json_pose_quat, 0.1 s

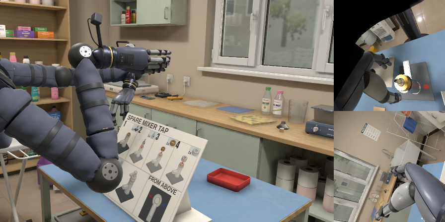R 522 -142 504, 79 60 10, 61 -78 -17, 96, tips 15 -12 123, 21 106 124, 4 106 125, -13 107 122, -28 104 102. L 557 196 206, 0 0 -100, 80 59 0, 73, tips 15 -3 125, 24 -91 126, 6 -91 126, -10 -40 66, -21 -39 59. Base. Camera 65 -1023 527, 50 84 -21, 86 -50 3
{"right": {"position": [0.522, -0.142, 0.504], "rotation": [0.294, -0.650, -0.158, -0.683], "gripper": 0.096, "thumb": [0.015, -0.012, 0.123], "index": [0.021, 0.106, 0.124], "middle": [0.004, 0.106, 0.125], "ring": [-0.013, 0.107, 0.122], "little": [-0.028, 0.104, 0.102]}, "left": {"position": [0.557, 0.196, 0.206], "rotation": [0.000, 0.451, 0.893, -0.001], "gripper": 0.073, "thumb": [0.015, -0.003, 0.125], "index": [0.024, -0.091, 0.126], "middle": [0.006, -0.091, 0.126], "ring": [-0.010, -0.040, 0.066], "little": [-0.021, -0.039, 0.059]}, "base": [0.000, 0.000, 0.000]}

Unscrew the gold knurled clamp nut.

{"left": {"rotation": [-0.002, 0.451, 0.893, -0.001], "index": [0.024, -0.092, 0.126], "middle": [0.006, -0.092, 0.126]}}
